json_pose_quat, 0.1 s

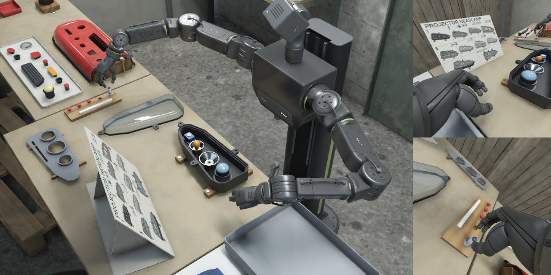R 515 -618 74, -1 2 -100, 100 2 -1, 28, tips 13 19 104, 20 59 105, 5 60 105, -8 34 56, -18 33 50. L 483 258 120, -27 -47 -84, -87 50 0, 24, tips 13 -21 105, 20 -58 106, 5 -57 105, -8 -34 55, -18 -32 50. Base. Camera 1158 1053 1311, -42 -61 -67, -81 58 -3
{"right": {"position": [0.515, -0.618, 0.074], "rotation": [0.010, -0.701, -0.713, -0.005], "gripper": 0.028, "thumb": [0.013, 0.019, 0.104], "index": [0.020, 0.059, 0.105], "middle": [0.005, 0.060, 0.105], "ring": [-0.008, 0.034, 0.056], "little": [-0.018, 0.033, 0.050]}, "left": {"position": [0.483, 0.258, 0.120], "rotation": [0.245, 0.480, -0.830, 0.141], "gripper": 0.024, "thumb": [0.013, -0.021, 0.105], "index": [0.020, -0.058, 0.106], "middle": [0.005, -0.057, 0.105], "ring": [-0.008, -0.034, 0.055], "little": [-0.018, -0.032, 0.050]}, "base": [0.000, 0.000, 0.000]}

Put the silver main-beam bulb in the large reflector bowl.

{"right": {"position": [0.517, -0.622, 0.067], "rotation": [0.002, -0.705, -0.709, 0.000], "middle": [0.005, 0.060, 0.106], "ring": [-0.009, 0.034, 0.056], "little": [-0.018, 0.033, 0.051]}, "left": {"rotation": [0.246, 0.480, -0.830, 0.141], "little": [-0.017, -0.032, 0.050]}}
